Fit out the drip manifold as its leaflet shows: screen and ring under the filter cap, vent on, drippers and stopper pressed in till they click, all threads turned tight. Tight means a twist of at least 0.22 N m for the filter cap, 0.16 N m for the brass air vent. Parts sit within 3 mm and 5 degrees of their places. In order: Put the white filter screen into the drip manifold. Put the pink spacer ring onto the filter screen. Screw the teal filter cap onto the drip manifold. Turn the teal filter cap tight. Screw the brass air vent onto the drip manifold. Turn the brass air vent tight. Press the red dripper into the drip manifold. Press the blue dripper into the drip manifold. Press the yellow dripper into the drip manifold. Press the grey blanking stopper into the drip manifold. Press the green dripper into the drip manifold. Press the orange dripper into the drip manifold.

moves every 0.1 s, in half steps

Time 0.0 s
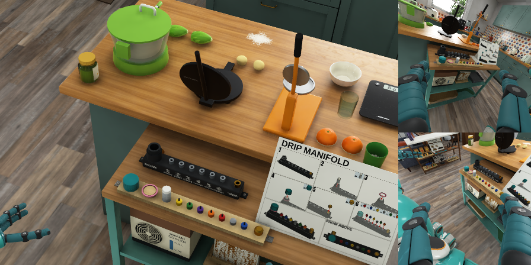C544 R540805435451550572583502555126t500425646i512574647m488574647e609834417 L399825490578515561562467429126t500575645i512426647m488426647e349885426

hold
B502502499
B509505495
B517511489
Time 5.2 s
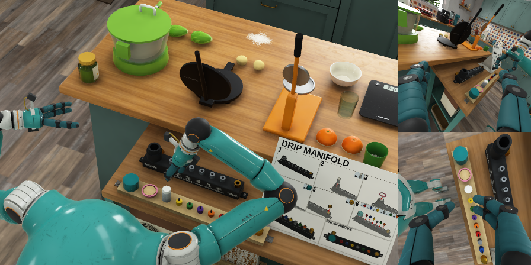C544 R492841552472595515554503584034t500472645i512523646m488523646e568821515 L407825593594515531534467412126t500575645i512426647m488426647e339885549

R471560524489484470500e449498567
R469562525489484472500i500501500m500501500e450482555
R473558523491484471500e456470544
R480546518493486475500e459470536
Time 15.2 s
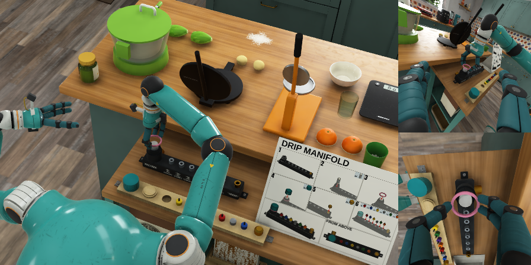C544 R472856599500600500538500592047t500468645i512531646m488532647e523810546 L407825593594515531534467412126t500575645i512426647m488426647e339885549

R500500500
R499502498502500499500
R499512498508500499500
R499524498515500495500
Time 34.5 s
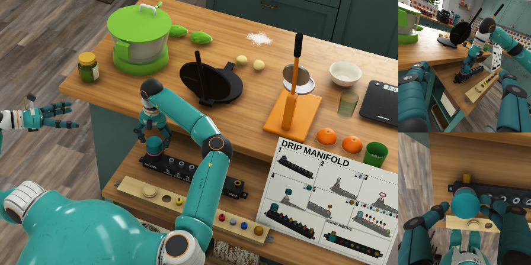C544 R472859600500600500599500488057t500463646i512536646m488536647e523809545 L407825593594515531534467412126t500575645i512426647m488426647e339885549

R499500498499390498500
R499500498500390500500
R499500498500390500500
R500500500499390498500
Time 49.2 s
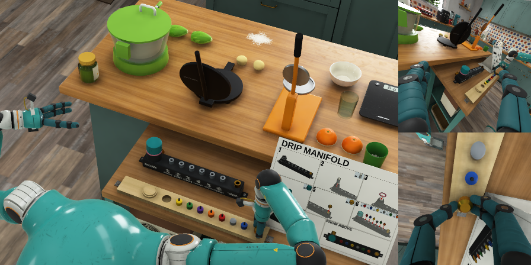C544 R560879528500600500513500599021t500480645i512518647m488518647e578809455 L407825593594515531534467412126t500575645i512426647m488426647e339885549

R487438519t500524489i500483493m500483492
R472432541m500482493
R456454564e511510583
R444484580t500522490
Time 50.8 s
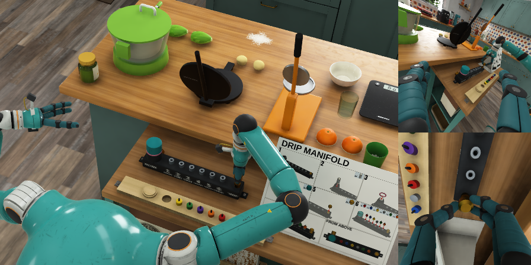C544 R543865570499600500513500599018t500482645i512517646m488517646e574816502 L407825593594515531534467412126t500575645i512426647m488426647e339885549

R500518500
R500520500
R500516500499508498500
R500510500500546500500
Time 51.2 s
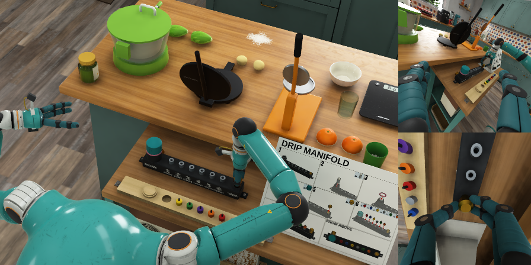C544 R544869570500600500516500599018t500482645i512517646m488517646e574818502 L407825593594515531534467412126t500575645i512426647m488426647e339885549

R500502500500588500500
R500502500500606500500
R501502502501608502500e498492501
R501502502501608502500
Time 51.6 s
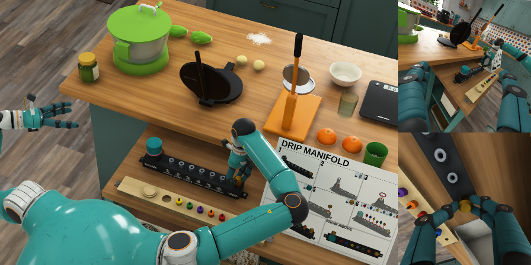C544 R543869570500600500578500563018t500482645i512517646m488517646e574817502 L407825593594515531534467412126t500575645i512426647m488426647e339885549

R501502502499610503500
R501502502499610503500
R501502502500610500500e498494501
R500502500500608500500
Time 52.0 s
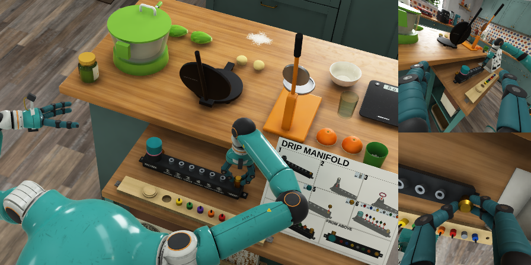C544 R543869571501600500599499485018t500482645i512517646m488517646e574816502 L407825593594515531534467412126t500575645i512426647m488426647e339885549

R500502500501608502500
R503502501499608503500e499492498
R502502499499610503500
R500502500501610502500
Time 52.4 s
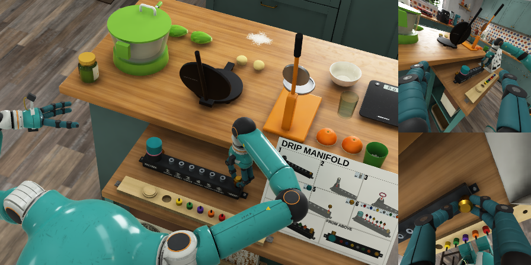C544 R543869571500600499564499423018t500482645i512517646m488517646e573815503 L407825593594515531534467412126t500575645i512426647m488426647e339885549

R500502500501608502500
R502502499501608502500
R500502500500608500500e499492498
R500502500500610500500
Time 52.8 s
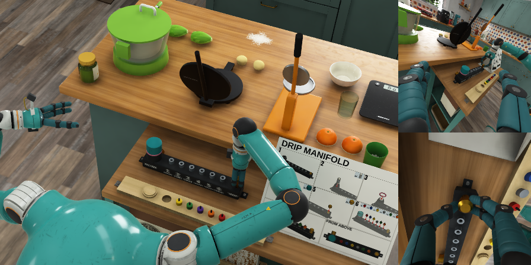C544 R544869571500600500477500403018t500482645i512517646m488517646e573814502 L407825593594515531534467412126t500575645i512426647m488426647e339885549

R500502500501610502500
R502502499501608502500
R500502500500608500500e499492498
R500502500500608500500
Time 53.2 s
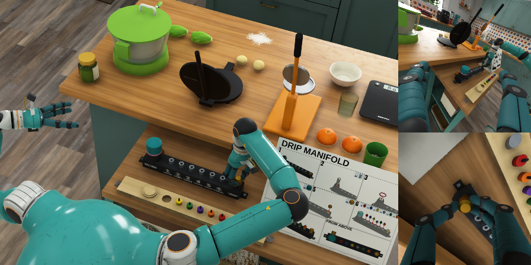C544 R544869571500600500413500451018t500482645i512517646m488517646e573813502 L407825593594515531534467412126t500575645i512426647m488426647e339885549

R500502500501608502500
R500502500501610502500e500492496
R500502500500602500500
R500502500500562500500
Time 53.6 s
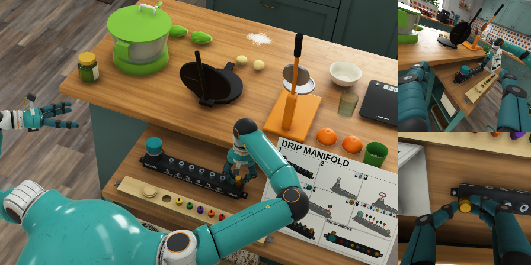C544 R544869571500600500404500529018t500482645i512517646m488517646e573812501 L407825593594515531534467412126t500575645i512426647m488426647e339885549

R500502500500522500500
hold
hold
Rt500517494i500488496m500486495
R500500500500496500500t500506498i500496499m500495499
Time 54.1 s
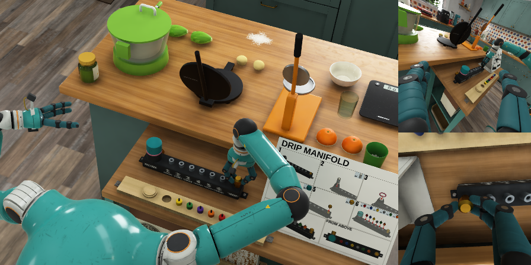C544 R544869571500600500408500539018t500482645i512517646m488517646e573811501 L407825593594515531534467412126t500575645i512426647m488426647e339885549

Rt500499500i500501500m500501500
R501500502500488500500t500498500i500502500m500502500
R501500502499452498500t500497500i500503500m500503500
R501500502499412498500i500503500m500503500
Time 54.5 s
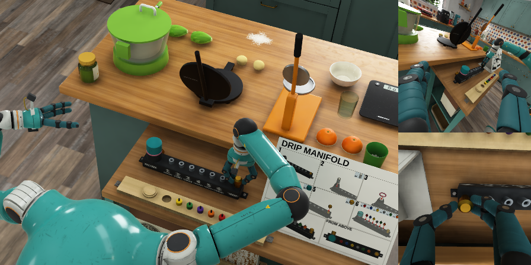C544 R544869571500600500403500522024t500479645i512519646m488519647e573812501 L407825593594515531534467412126t500575645i512426647m488426647e339885549

R498500501500394500500e499502503
R498500501502392499500
R498498501502392499500t500499500i500501500m500502500
R500500500499392498500i500501500
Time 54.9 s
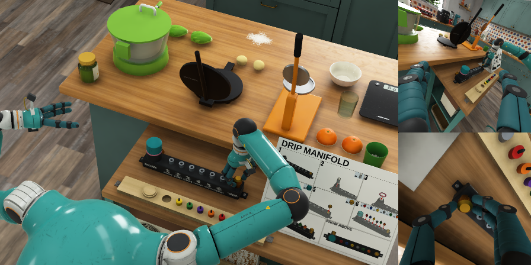C544 R544869571499600500417500445027t500477645i512521646m488522647e573813502 L407825593594515531534467412126t500575645i512426647m488426647e339885549

R501500502499392498500t500499500i500501500
R499500503500392500500t500499500i500501500e500500500
R498500501502392499500
R497500499502392499500
